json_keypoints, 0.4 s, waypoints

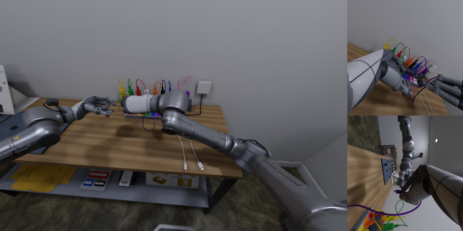R 547 231 209, 62 57 -54, -45 82 35, 0, tips 17 38 134, 18 60 135, 7 49 68, -11 47 61. L 555 307 199, 21 -91 -34, -97 -23 0, 16, tips 16 -28 122, 18 -73 123, 7 -47 81, -11 -44 71. Base. Head 4 42. Camera 137 10 554, 74 5 -67, 7 -100 0
{"right": {"points": [472.6, 162.1, 273.5, 551.5, 222.5, 205.4, 542.4, 238.9, 212.4], "thumb": [16.5, 38.4, 134.1], "index": [17.9, 60.1, 135.0], "middle": [6.8, 48.5, 67.7], "ring": [-10.7, 46.5, 60.6]}, "left": {"points": [529.2, 416.7, 240.2, 537.3, 302.9, 199.0, 571.9, 310.9, 198.9], "thumb": [16.0, -28.1, 122.3], "index": [18.0, -72.7, 123.5], "middle": [6.6, -47.0, 80.5], "ring": [-10.6, -43.7, 71.1]}, "base": [0.0, 0.0, 0.000], "head": [0.074, 0.737]}

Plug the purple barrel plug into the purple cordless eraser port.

{"right": {"points": [489.6, 33.5, 281.7, 579.6, 71.3, 211.2, 573.5, 89.7, 216.1], "thumb": [18.3, 63.2, 124.3], "index": [21.2, 40.6, 126.7], "middle": [6.7, 48.2, 67.6], "ring": [-10.7, 46.6, 60.6]}, "left": {"points": [530.2, 416.9, 240.3, 538.9, 303.2, 199.1, 572.5, 311.1, 198.9], "thumb": [16.0, -29.1, 122.3], "middle": [6.6, -47.0, 80.6], "ring": [-10.6, -43.7, 71.2]}, "base": [0.1, 0.2, 0.000], "head": [0.073, 0.737]}
